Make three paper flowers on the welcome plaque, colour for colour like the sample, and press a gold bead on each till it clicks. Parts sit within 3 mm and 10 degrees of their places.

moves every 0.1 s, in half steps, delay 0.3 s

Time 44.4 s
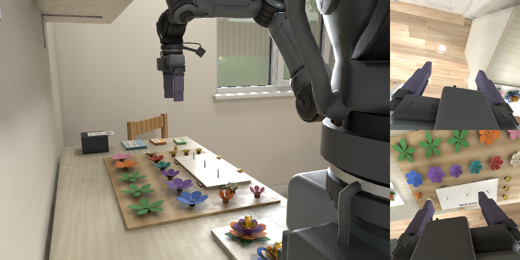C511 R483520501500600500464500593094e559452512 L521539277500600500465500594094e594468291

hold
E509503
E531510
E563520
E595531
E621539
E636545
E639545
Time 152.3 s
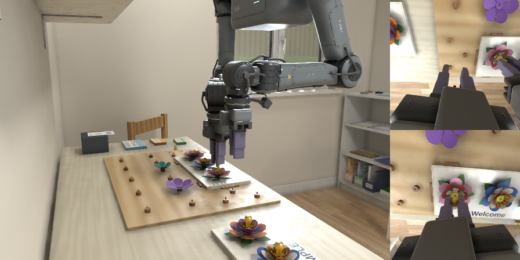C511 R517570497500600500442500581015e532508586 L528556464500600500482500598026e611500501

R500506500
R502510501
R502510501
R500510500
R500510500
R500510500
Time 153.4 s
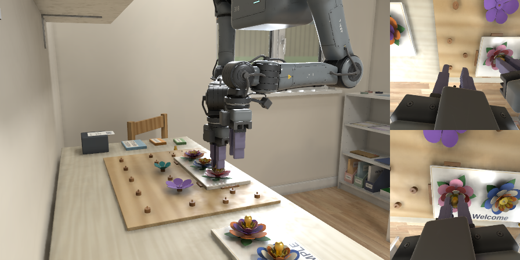C511 R518574497500600500442500581015e532508586 L528556464500600500482500598026e611500500

R501514503
R501516503
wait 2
R501508503
R501502503500500500510
R501502503500500500507
hold
R500500500
R500496500
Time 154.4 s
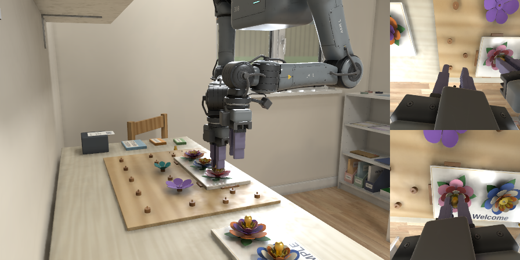C511 R518574497500600500442500581015e532508586 L528556464500600500482500598026e611500500

R499482497
R499472497
R499480497
R500494500
hold
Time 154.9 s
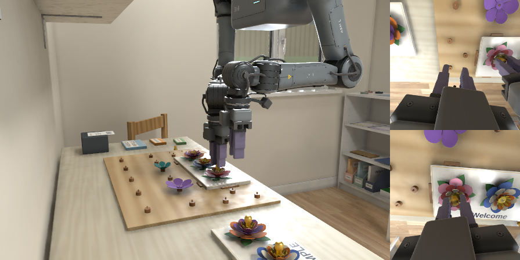C511 R517571497500600500442500581022e532508586 L528556464500600500482500598026e611500500

R500500500500500500478
hold
hold
hold
hold
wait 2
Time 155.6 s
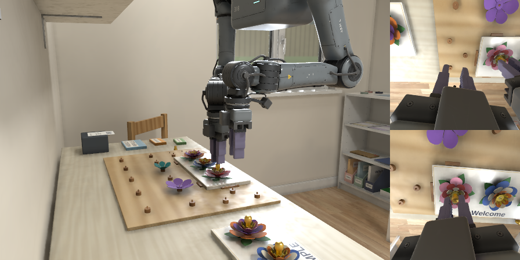C511 R517570497500600500442500581009e532508586 L528556464500600500482500598026e611500500

R500506500
R500510500
hold
hold
R501512503
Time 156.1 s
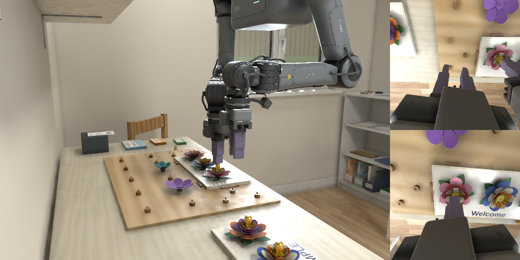C511 R517570497500600500442500581000e532508586 L528556464500600500482500598026e611500500

R501520503
R501526503
R501530503
hold
R500530504
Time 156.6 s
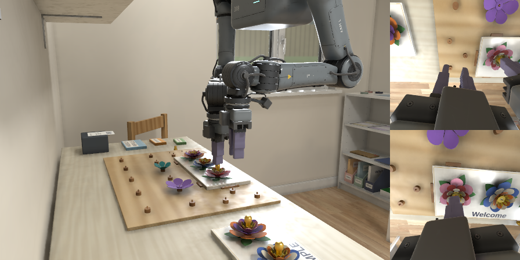C511 R517571497500600499442500581000e532508586 L528556464500600500482500598026e611500500

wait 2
R500514504
R500498504500500500524
R501496503
hold
R500498500 L500500500
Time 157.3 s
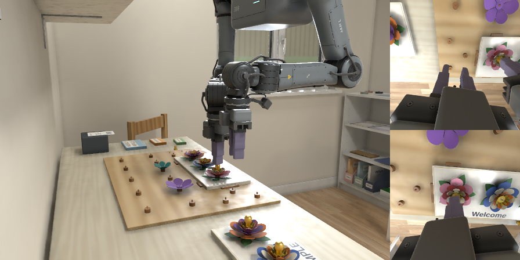C511 R517571497500600500442500581000e532508586 L528556464500600500482500598026e611500500

hold
hold
R500502500
R500516500
R502526501
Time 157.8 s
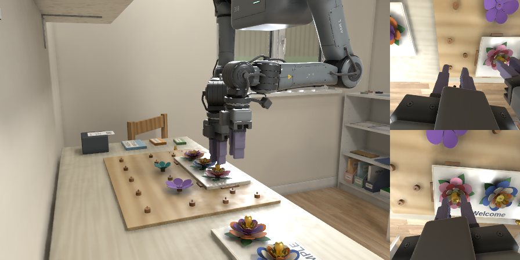C511 R517570497500600500442500581024e532508586 L528556464500600500482500598026e611500500

R502518501
R500506500
hold
R500500500500500500476
hold
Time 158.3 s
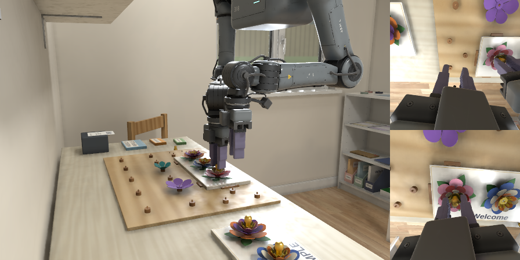C511 R518574497500600500442500581024e532508586 L528556464500600500482500598026e611500500

hold
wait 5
R500498500
R500496500
R500494500
hold
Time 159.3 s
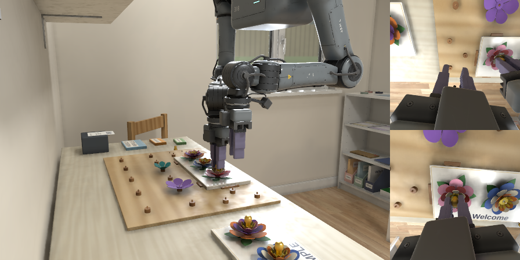C511 R518574497500600500442500581015e532508586 L528556464500600500482500598026e611500500

hold
hold
R500502500
R500504500500500500511
hold
hold
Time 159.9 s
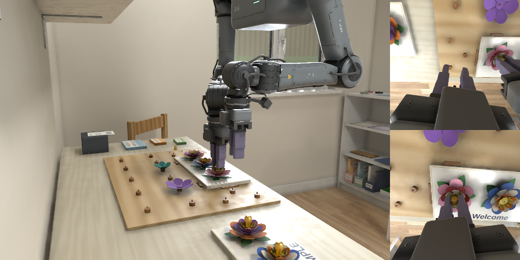C511 R518573497500600499442500581015e532508586 L528556464500600500482500598026e611500500

hold
hold
hold
R500498500
R499478502
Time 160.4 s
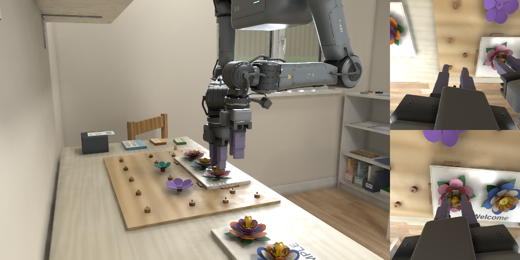C511 R518574497500600499442500581026e532508586 L528556464500600500482500598026e611500500

R499460508
R502466529502494501500
R506480552502488501500
R509494578500482500500
R510500598501478498500
R510502604501478498500
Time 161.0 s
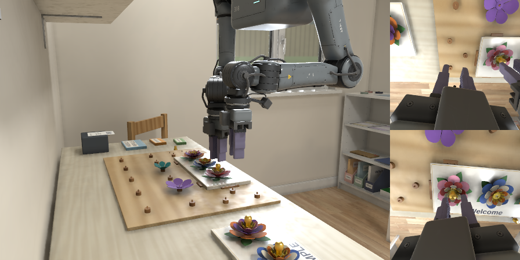C511 R518567500500600500440500580026e532508590 L528556464500600500482500598026e611500500

R510502604500478500500
R510502604500478500500
R510502604500478500500
R510504604502476501500
R511504602502476501500
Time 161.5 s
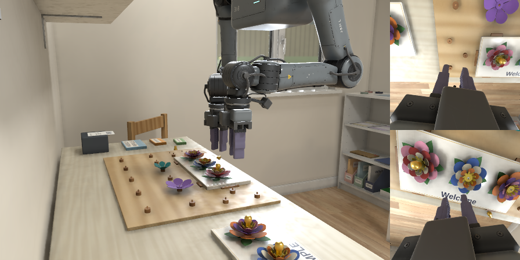C511 R520567526500600500426500567026e538507614 L528556464500600500482500598026e611500501

R511502602500478500500
R510502598500480500500
R508512582500482500500
R506524558500486500500
R503536531e473488522
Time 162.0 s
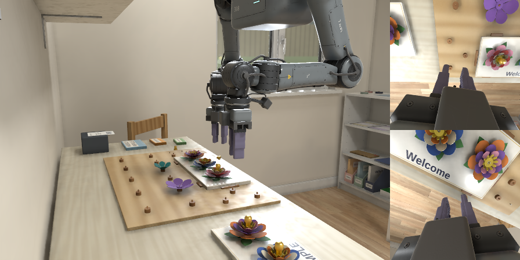C511 R523567554500600500413500549026e546497641 L528556464500600500482500598026e611500501

R500544511e464502504
R497530501
hold
R502500501
hold
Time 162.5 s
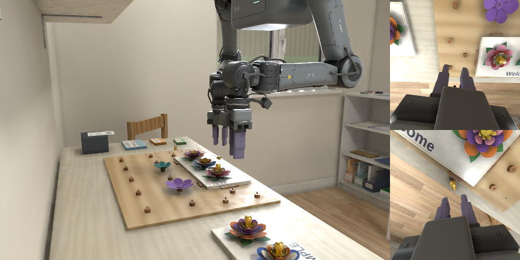C511 R524575568500600500408500540026e543490651 L528556464500600500482500598026e611500500

hold
R500510500500498500491
R500520500
R500528500
R500530500
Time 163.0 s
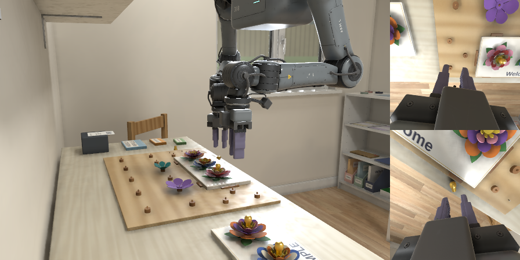C511 R525576568500600500408500540026e542490651 L528556464500600500482500598026e611500500

R500528500
R500524500
R501520498
R500516500
R500508500
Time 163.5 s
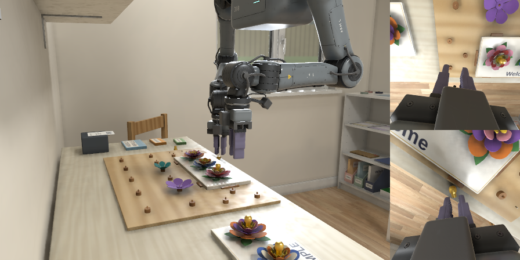C511 R525584568500600500408500539017e539492650 L528556464500600500482500598026e611500500

hold
hold
R500500500500500500483
hold
hold
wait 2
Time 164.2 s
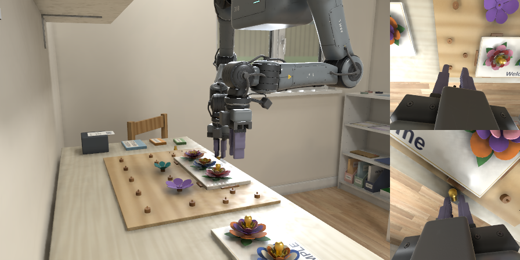C511 R525586568500600500408500539017e538492649 L528556464500600500482500598026e611500500

hold
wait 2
R500482500 L481500521496502516503
R500462500 L461500547492504533500
R502440501 L448500570493506547500
R498426495497498501500 L437496583498510557500
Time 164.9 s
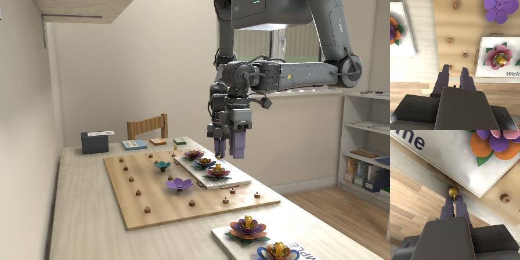C511 R525586568500600500408500539010e538492649 L528556464500600500482500598026e611500500

R485434484488488504500 L435494593508512559500e547472456
R470454467474478507500 L435494598517512556500e525482512
R451472448457466512500e470484523 L433492603527514553500e507494520
R438482427446454518500e448482525 L437490600534518547500e492506503
R430484418443450528500e445484520 L441490600543520540500
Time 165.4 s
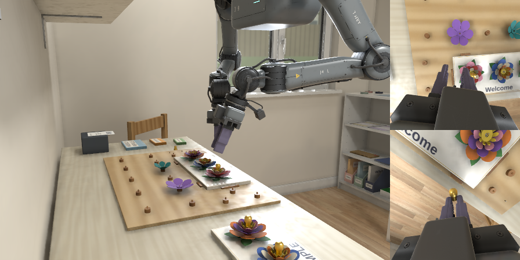C511 R523571566499600495407501536010e543489652 L514555482458591499490496599029e627493485

R428482417444450536500e455490511 L446490599547520533500
R426480419447452544500e467502498 L458492583543518523500
R425480421451456550500 L469494561534516513500
R423480420459460557500 L482496532521510508500
R425480422467464560500 L495498509
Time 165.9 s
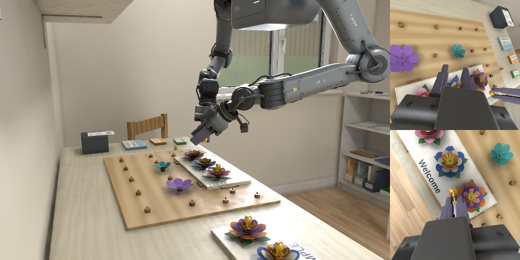C511 R507565547491585449401487497010e532486657 L497553510429561534512463592029e622496486

R439484436476472553500
R455488455486480542500
R474494477493490523500
R492498493
hold
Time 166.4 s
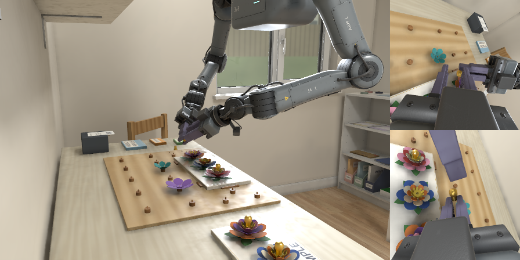C511 R488559527480554418426437476010e525491650 L493552518428550548522450584029e617499484

hold
hold
L488508508
L478518518
L476518519
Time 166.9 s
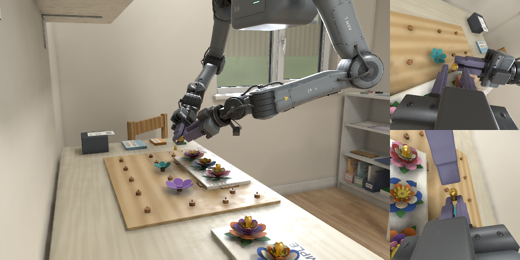C511 R484558524478550416434429475010e523493647 L493552518428550548522450584029e617499484

L480514514
L489508507
L497502503
hold
L500500500500500500471
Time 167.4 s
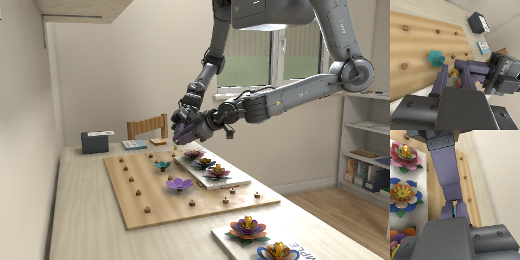C511 R484558524478550416434429475010e523493647 L488556522428550548522450584029e612502486

hold
hold
hold
hold
hold
R500500500500500500516
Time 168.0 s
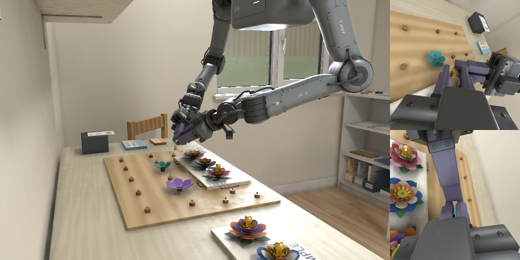C511 R484559524478550416434429475010e523493647 L488556522428550548522450584016e611502487

hold
hold
hold
hold
hold
hold
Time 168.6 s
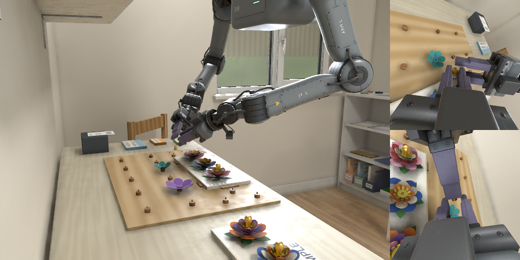C511 R484559524478550416434429475026e523493647 L488556522428550548522450584014e611502487

hold
R506488524 L514492492
R508478548499504497500 L527486485497500497500
R499484564494526487500 L533498493491502479500
R486496565485552477500 L531516503481502461500
R478506569482568470500 L533528508468500443500
R476512574481576465500 L539532510461498432500
R472514579483580466500 L541530511456496430500
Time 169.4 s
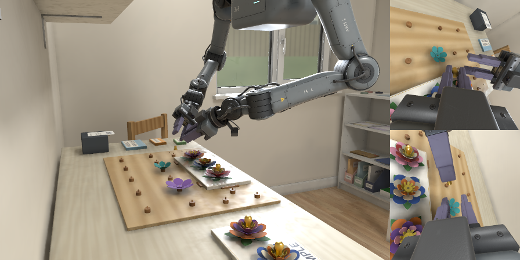C511 R485555533474549417429432482026e526488654 L493555520432556547519451585014e615500485

R472518581486580465500 L543528510455494432500
R474520580486580463500 L543526505458494441500
R478520581489580462500 L532524501462494454500
R482520581490580460500 L520532499476496472500
R486520578488578457500 L506536500
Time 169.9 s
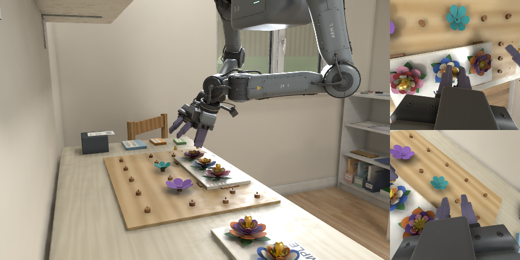C511 R478558553438552441421459546026e550486655 L503563523478596518495481598014e600506483

R491520574488576453500 L502524501
R492520572489574451500 L498508499
R490518571487572450500
R494518568487572450500
R495518564487570448500
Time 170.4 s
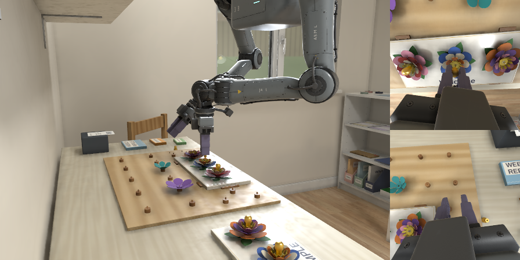C511 R474564575435575483466491594026e567489643 L508570523500600500490500599014e586508478

R497516559486566448500e509546356
R502516552486564448500e484548334
R508518541487558450500
R505528527490536469500
R499538519498514489500
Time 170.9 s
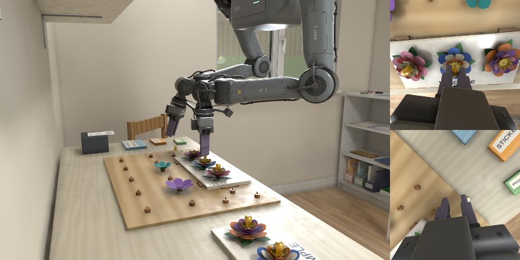C511 R472569593475597503532505595026e571498618 L508571523500600500490500599014e586508478

R500528513501502496500
hold
hold
hold
hold
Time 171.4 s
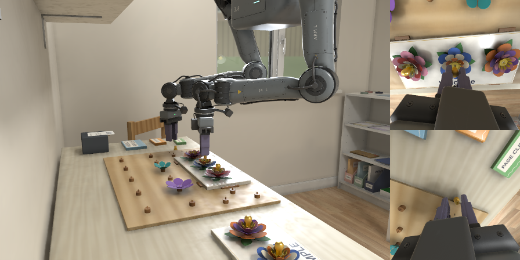C511 R473576600500600500559500581026e562504598 L508571523500600500490500600014e586508478

L499504502
L499510502
L500510500
L500510500
L500510500
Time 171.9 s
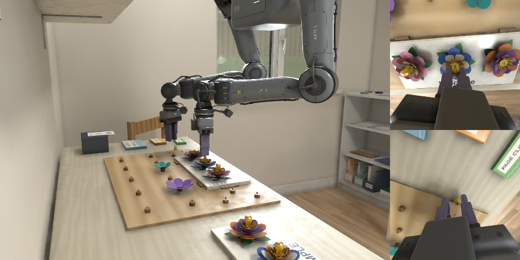C511 R473576600500600500558500581026e562504598 L508571523500600500490500599014e586508478

L500510500
hold
L501502498
hold
hold
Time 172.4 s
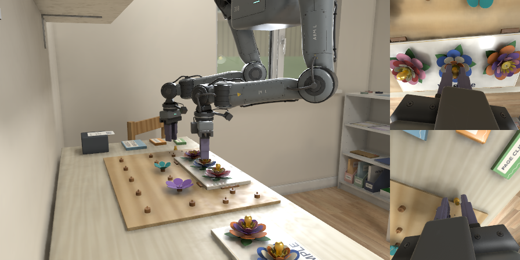C511 R473576600500600500558500581026e562504598 L508574523500600500490500599014e586508479

hold
L500500500500500500510
L500500500500500500507
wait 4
L500496500
L500484500
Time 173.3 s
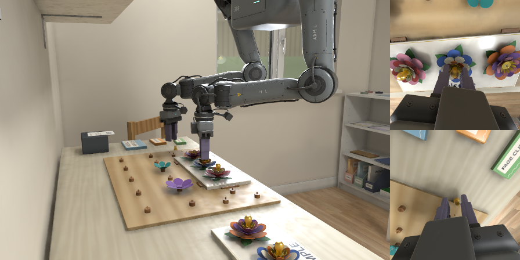C511 R473576600500600500558500581026e562504598 L508574523500600500490500600023e586508479

L500472500
L501478498
hold
hold
L499500502500500500478
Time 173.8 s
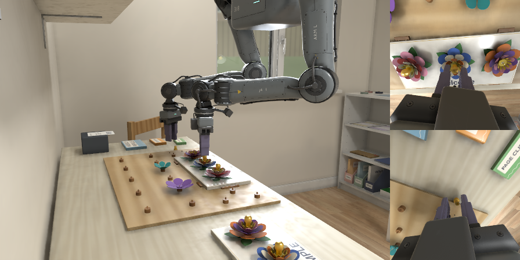C511 R473576600500600500558500581026e562504598 L508570523500600500490500600021e586508478

L499500502
hold
hold
hold
hold
L500502500
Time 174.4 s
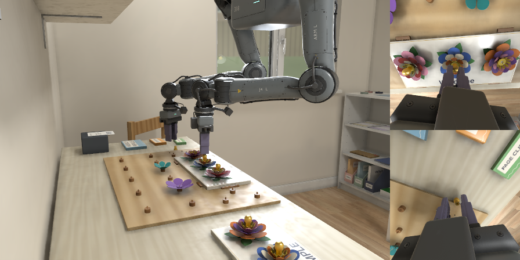C511 R473576600500600500558500581026e562504598 L508570523500600500490500600003e586508478

L500506500
L500508500
L500506500
hold
hold
L500510500
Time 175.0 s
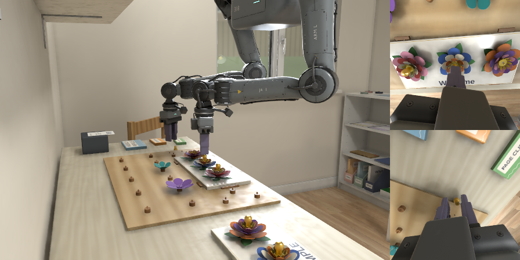C511 R473576600500600500558500581026e562504598 L508571523500600500490500600000e586508478

L500518500
L503524499
L503528499
L503530497
hold
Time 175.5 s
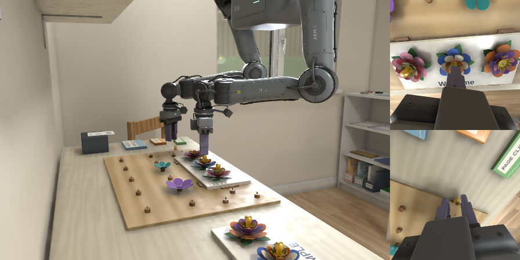C511 R473576600500600500558500581026e562504598 L507571523499600500490500600000e586508479

hold
hold
L503512497
L503498497498500499524
L503494499
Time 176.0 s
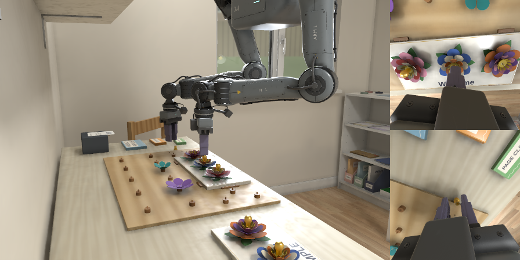C511 R473576600500600500558500581026e562504598 L507571523500600500490500600000e586508479

hold
hold
hold
hold
L500502500
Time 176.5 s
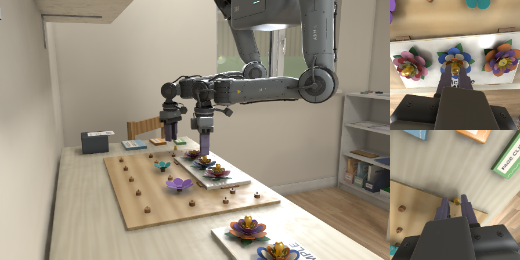C511 R473576600500600500558500581026e562504598 L508570523500600500490500600023e586508478

L500514500
L500526500
L500520500
hold
hold
L500500500500500500476
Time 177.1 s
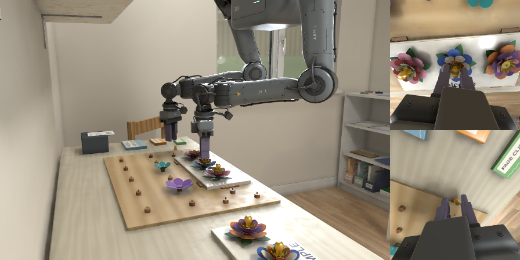C511 R473576600500600500558500581026e562504598 L508574523500600500490500600024e586508478

hold
hold
hold
hold
hold
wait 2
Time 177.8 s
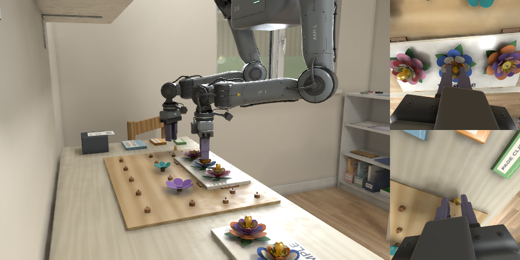C511 R473576600500600500558500581026e562504598 L508574523500600500490500600014e586508478

L500496500
L500494500
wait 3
R503502497500486500496 L498500499
R508502495500470500500 L498502499
R514502492500458500500
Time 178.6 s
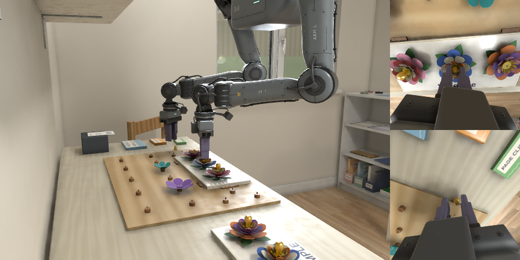C511 R473576600500600500558500581026e562504598 L508574523500600499490500600014e586508478

R514502490500450500500
R512504492500452500500
R511506493500458500500
R508516495498472499500
R506528496498484499500
